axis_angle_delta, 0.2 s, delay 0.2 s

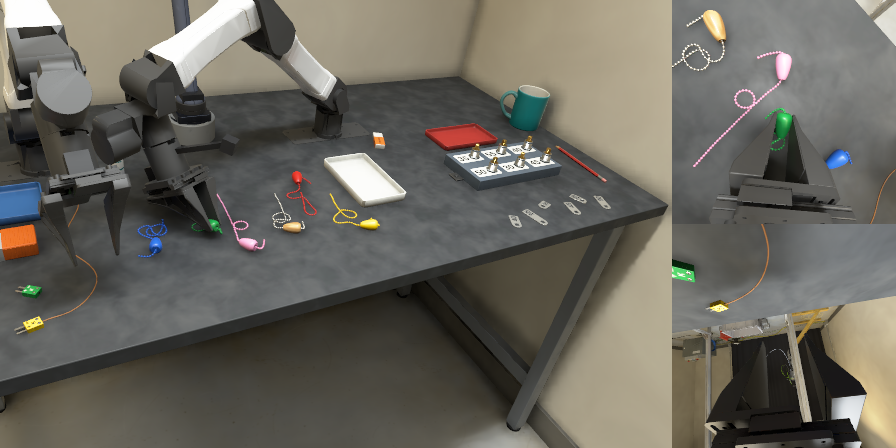R 454 -258 85, 70 8 -71, -10 99 1, 50. L 358 -69 28, 43 24 -87, 51 -86 2, 19. Camera 1101 -306 582, -69 44 -57, 46 88 12

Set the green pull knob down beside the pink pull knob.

right position: 0.0 0.0 0.0
left position: 1.6 -0.8 -0.8; rotation: 0.81 -0.24 -0.54 0.8; gripper: 1.8
